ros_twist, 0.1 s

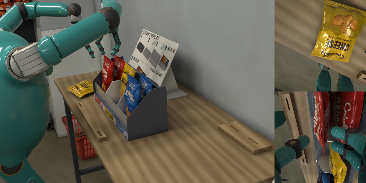R 469 -35 216, -19 -8 -98, 95 -27 -16, 30, tips 0 -24 146, 12 23 147, -12 23 147. L 469 241 153, 6 4 -100, 21 -98 -3, 126, tips 0 87 139, 12 -85 140, -12 -85 140. Base. Camera -401 -1499 672, 53 76 -36, 80 -59 -7

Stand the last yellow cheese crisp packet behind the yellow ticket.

right_twist: {linear: {x: 0.000, y: 0.000, z: 0.000}, angular: {x: 0.00, y: 0.00, z: 0.00}}
right_gripper: {position: 0.030}
right_thumb: {thumb_x: 0.000, thumb_y: 0.000, thumb_z: 0.000}
right_index: {index_x: 0.000, index_y: 0.000, index_z: 0.000}
right_middle: {middle_x: 0.000, middle_y: 0.000, middle_z: 0.000}
left_twist: {linear: {x: 0.078, y: -0.147, z: -0.084}, angular: {x: -0.07, y: 0.16, z: -0.50}}
left_gripper: {position: 0.126}
left_thumb: {thumb_x: 0.000, thumb_y: 0.000, thumb_z: 0.000}
left_index: {index_x: 0.000, index_y: 0.000, index_z: 0.000}
left_middle: {middle_x: 0.000, middle_y: 0.000, middle_z: 0.000}
cmd_vel: {linear: {x: 0.000, y: 0.000}, angular: {z: 0.00}}
